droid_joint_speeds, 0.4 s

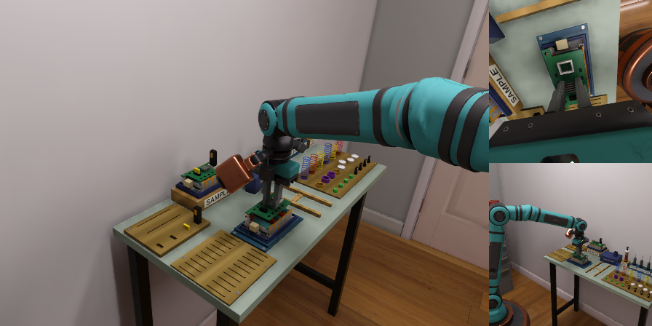R joints 17 8 101 0 71 -116, 692 -194 861, 1 0 -100, -99 -16 -1, 19. Camera 201 407 1348, 63 -64 -45, -69 -72 6

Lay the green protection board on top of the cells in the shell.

[0.00, 0.00, 0.02, 0.00, -0.02, 0.00, 0.85]
